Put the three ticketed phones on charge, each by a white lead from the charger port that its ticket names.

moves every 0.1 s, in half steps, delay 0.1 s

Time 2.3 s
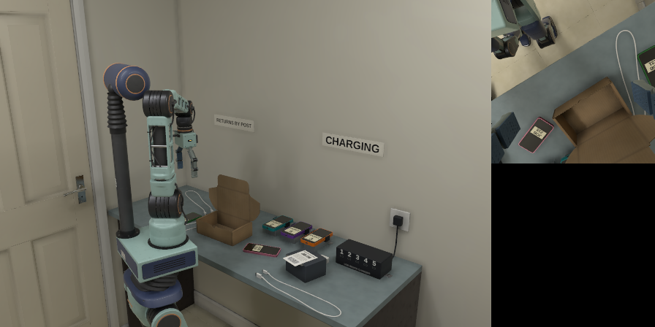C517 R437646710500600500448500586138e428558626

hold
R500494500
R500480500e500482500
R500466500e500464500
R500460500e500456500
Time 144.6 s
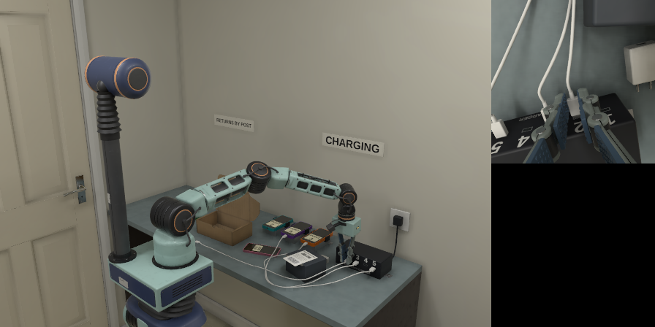C517 R599716651507599508427500569015e510628636

hold
hold
hold
R515498516
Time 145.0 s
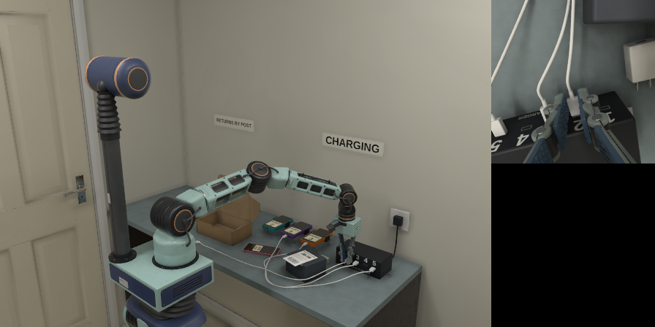C517 R599716652508599509427500569015e510628636

R516498517
R519498520506500495500
R521498522
R521498522506500492500
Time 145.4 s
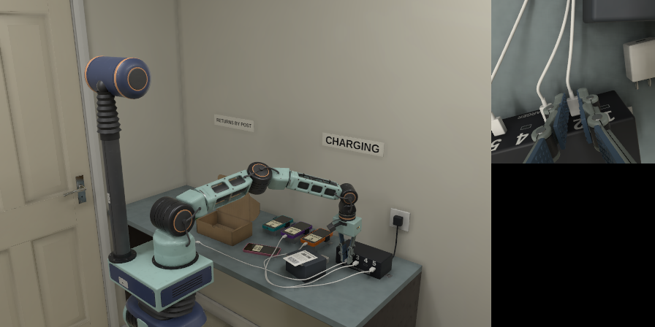C517 R600716652507599508427499569015e511629635

hold
hold
R515498516504500496500
R510500510503500497500
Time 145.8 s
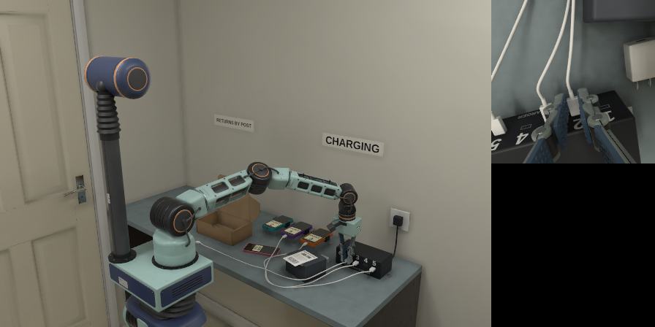C517 R600716652507599508427499569015e511628635

R504500504502500496500
R500500500500500497500
R499500499500500500500
hold
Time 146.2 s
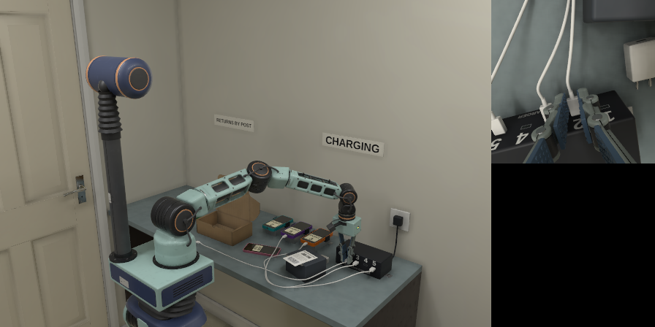C517 R600716652508599508427500569015e510627636

hold
R500500500500500500511
hold
R500500500
R499494501
R491472505500494500500
R481448512500488500500
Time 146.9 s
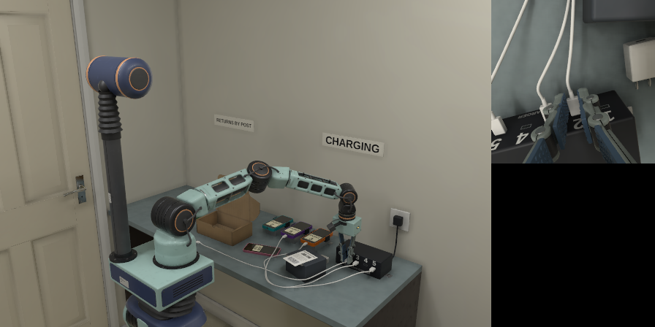C517 R599714652507599508426500567024e509625636

R461444523500484500500e458456528
R441452531500478500500e441450539
R421456544500470500500e428444543
R409460550500464500500e424442539
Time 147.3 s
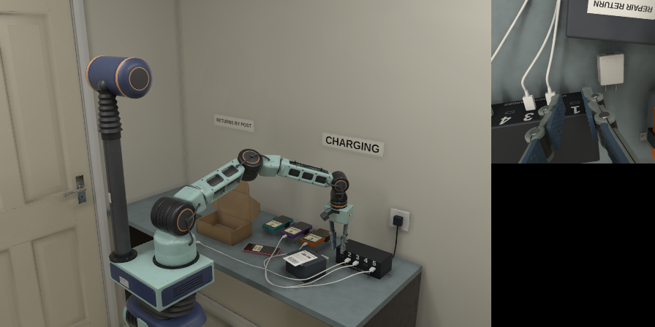C517 R589704658507599510418500557026e502618641

R405472551500456500500e424448533
R402482551500450500500e426452526
R399492554501448499500e430458522
R398504555501448501500e434468518
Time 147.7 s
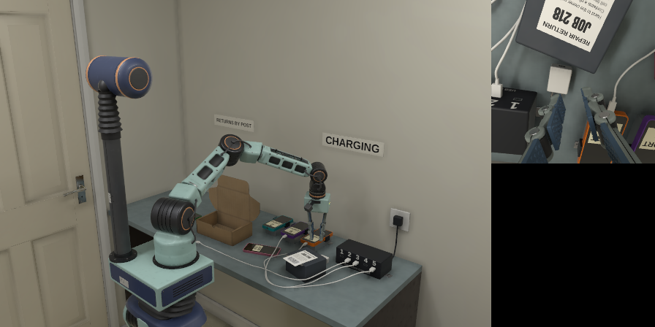C517 R566699670504599513402501521026e481603650

R399520554501448501500e443478515
R404530552501448501500e447486514
R404530552501450501500e452490513
R402524554501450501500e450490511
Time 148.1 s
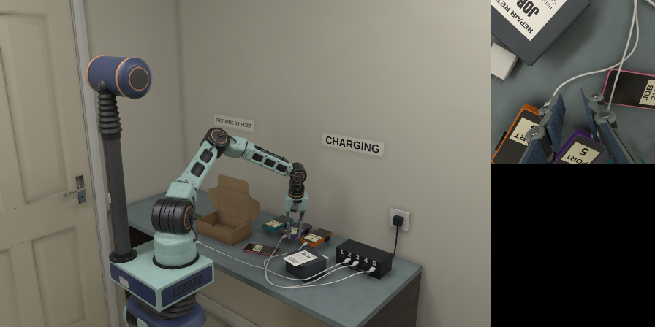C517 R547703681499599514401500487026e471600653

R403514558503448503500e455490507
R403508564503446503500e457492507
R406506569501448501500e460496507
R410508568501452501500e464504509
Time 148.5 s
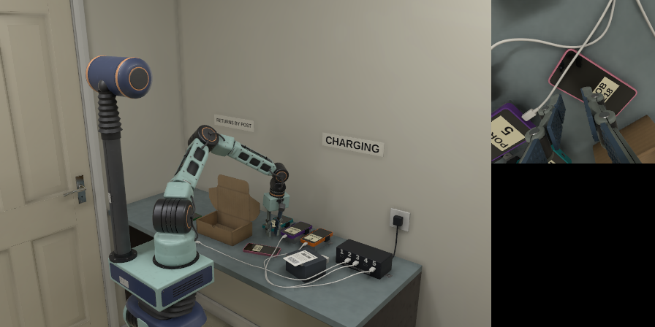C517 R523707696492599513416500445026e459598655

R420510561503460503500e470508509
R430512555501468501500e476512509
R446512542501478501500e483512508
R459510533501484501500e488512508
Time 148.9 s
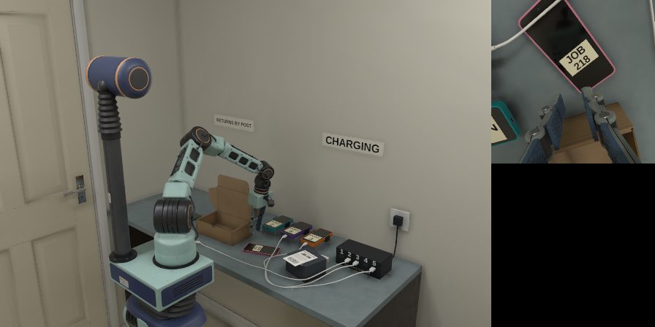C517 R508709708488599511433500426026e453600657

R478506518501492501500
hold
hold
hold
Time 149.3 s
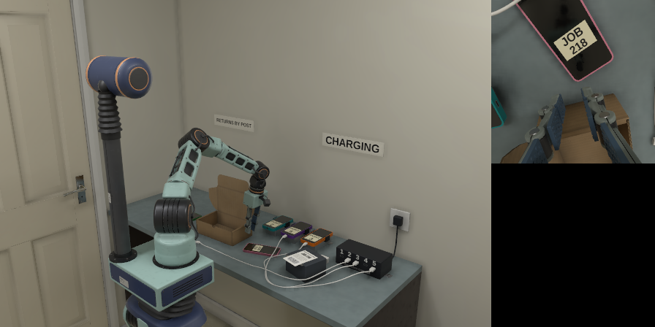C517 R505710710487598511435500424026e452601658

hold
R501510504500500500530
R500520511
R491530517
